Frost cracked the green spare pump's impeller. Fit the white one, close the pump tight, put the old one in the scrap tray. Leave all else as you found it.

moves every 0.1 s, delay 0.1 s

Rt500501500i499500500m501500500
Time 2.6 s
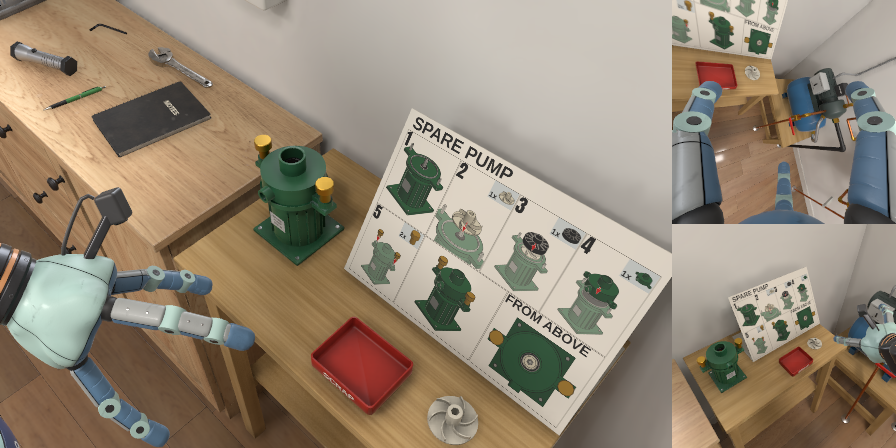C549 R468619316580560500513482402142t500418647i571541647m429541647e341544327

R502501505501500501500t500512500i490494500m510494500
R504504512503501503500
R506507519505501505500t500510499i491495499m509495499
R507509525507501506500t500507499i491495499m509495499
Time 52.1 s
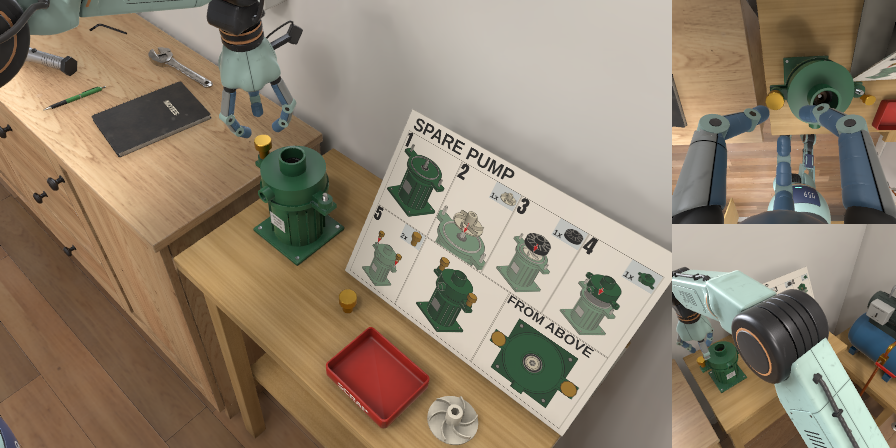C549 R469656440503600503516503401039t500472646i524514646m476514646e416574372

R499511504
R500506500500501500500
hold
R500501500
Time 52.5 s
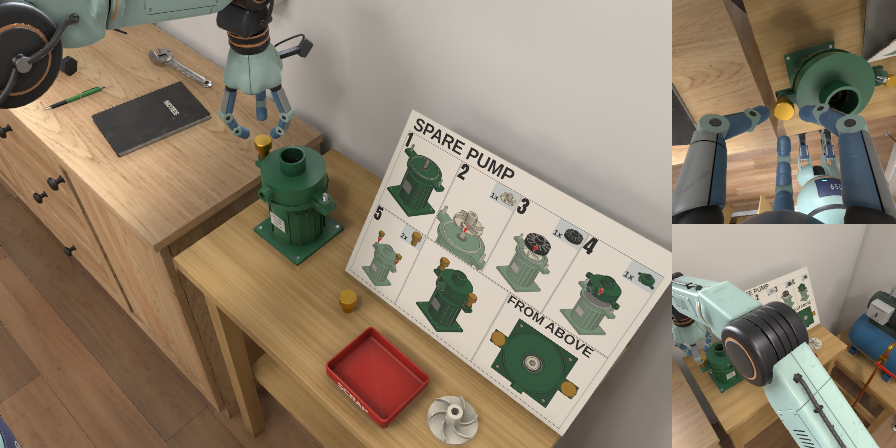C549 R469661443500600500500500400039t500472646i524514646m476514646e418580376

hold
Rm501500500
R501502500t500502499i497498499m503498499
R501506500t500506498i492495497m508495497
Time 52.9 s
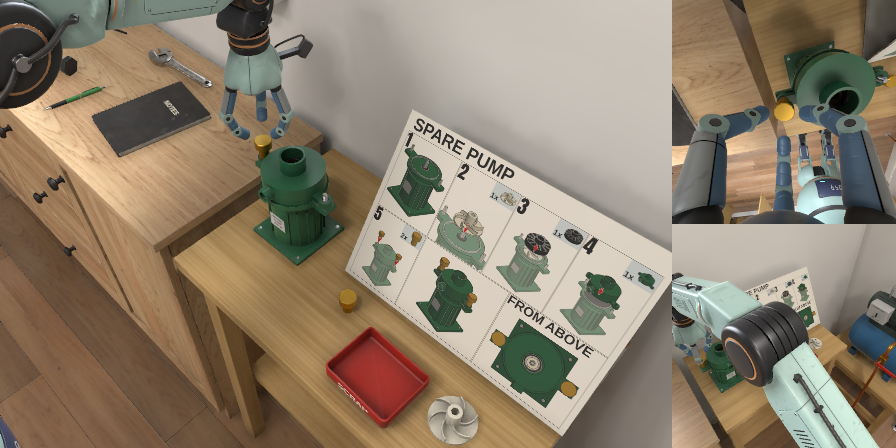C549 R469661443500600500500500400039t500472646i524514646m476514646e418580376

R500511500t500503499i497498499m504498499
R500515501t500507498i491495497m509495497
R500514501t500501502i500500502m501500502
R500510500t500501502i500500502m500500502
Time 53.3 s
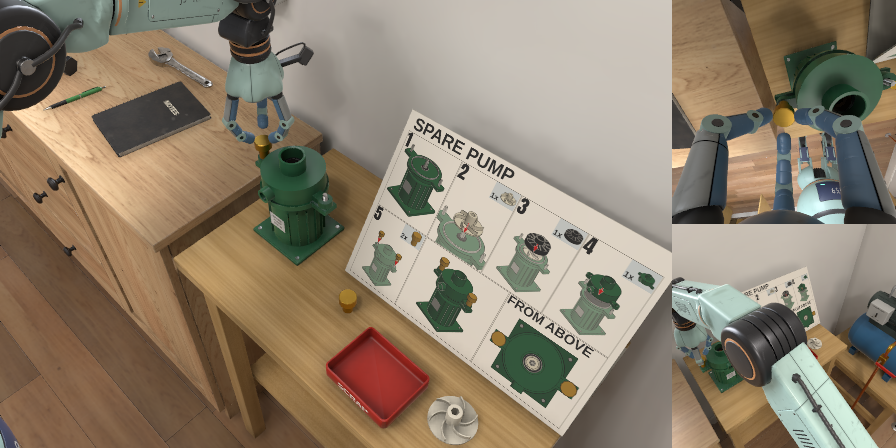C549 R469665444500600500500500400026t500477645i518511644m482510644e418581377

R500505500t500501502i500500503m495503503
R501505500t500501500i500500501m497502502
Rt500504498i495497497m502499500
Ri495497497
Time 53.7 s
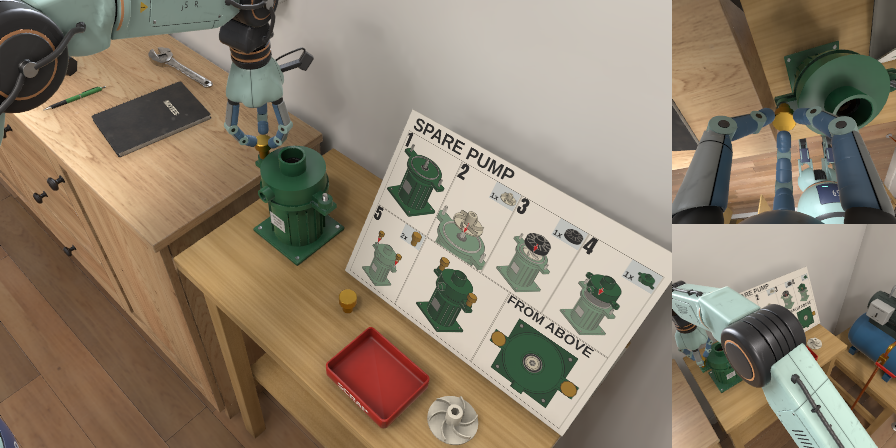C549 R469667444500600501500501400023t500479647i518510647m484509644e419582377

hold
hold
R501505501500478500500
R501505501500456500500
R501505500500445500500
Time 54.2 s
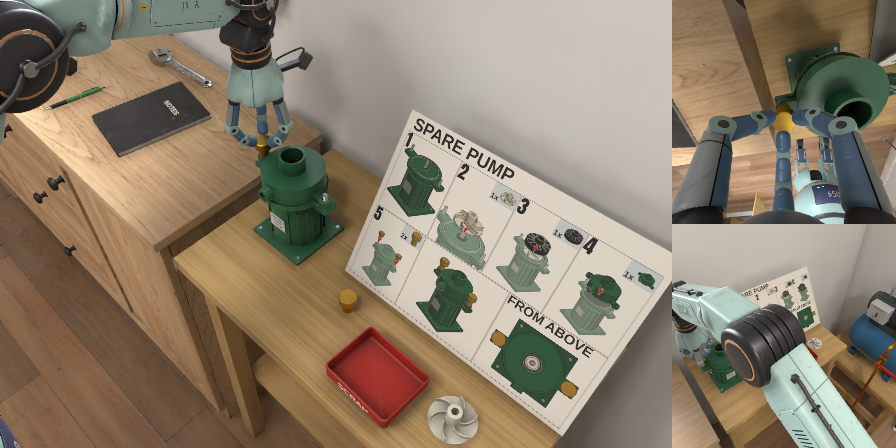C549 R469667444500600500513500401021t500481645i516510645m484507643e419582377

R501505501500441500500
R501505501500440500500
R501505501501440500500
R500505501501439501500
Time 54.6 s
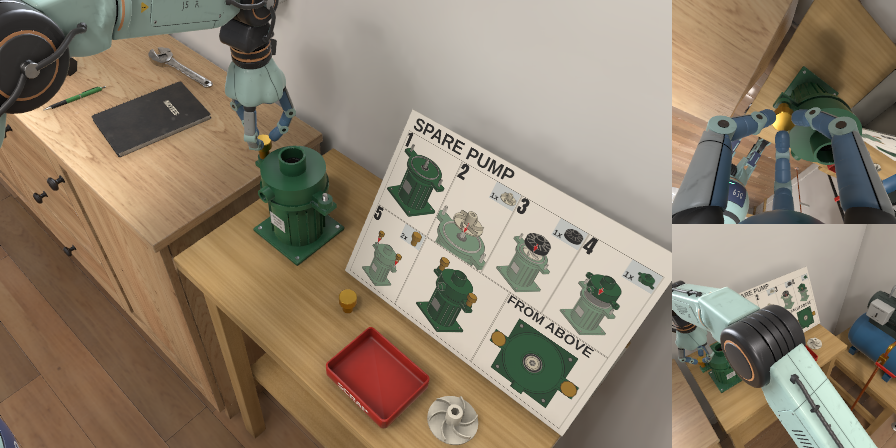C549 R469667443500600500583500443020t500481645i516510645m484507643e419582377

R500505501500439501500
R501505501500440500500
R500505501500439501500
R500505500500440501500
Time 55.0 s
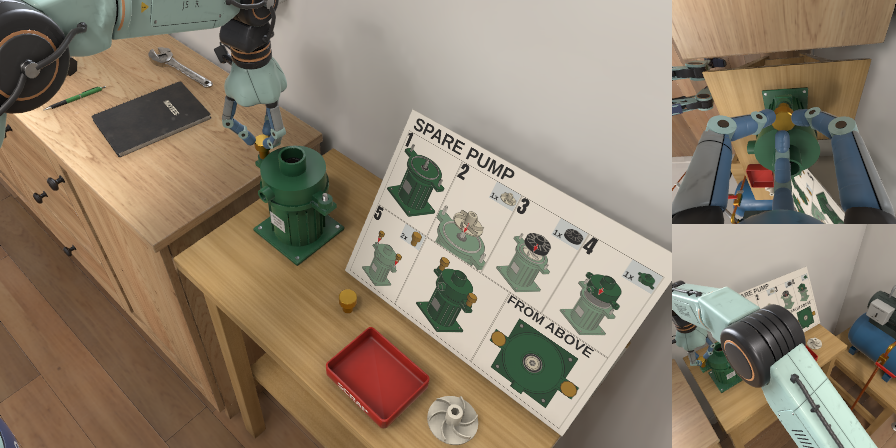C549 R469667444500600500596500529020t500480645i516509645m484506643e418582377

R500505500500440501500
R500505500500440501500
R500505500500440501500
R500505500500440501500
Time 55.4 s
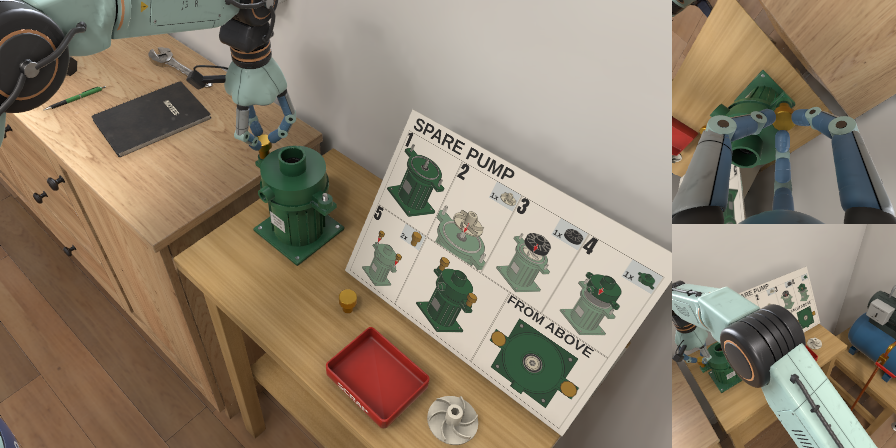C549 R469667444500600500538500593020t500480645i516510645m485507643e418582377

R500505500500439501500
R500505500500439501500
R500505500500439501500
R500505500500439501500
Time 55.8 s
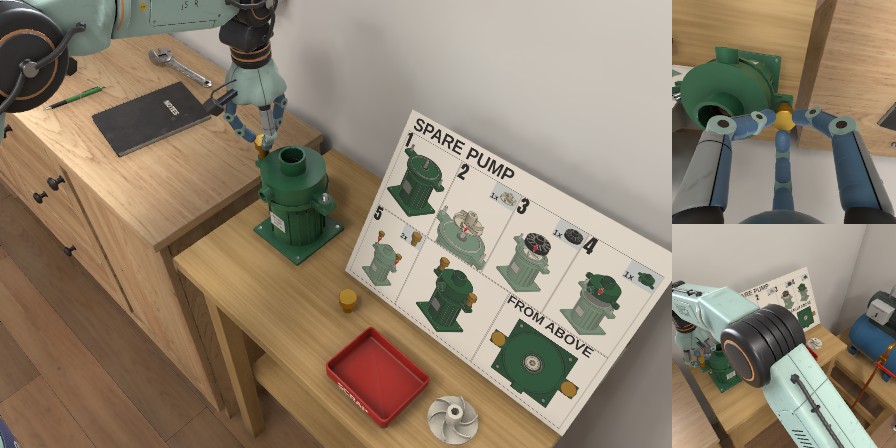C549 R469667444500600500452500587020t500481645i516510645m485507643e418582377

R500505500500440501500
R501505500500440500500
R501505500500440500500
R501505499499442500500
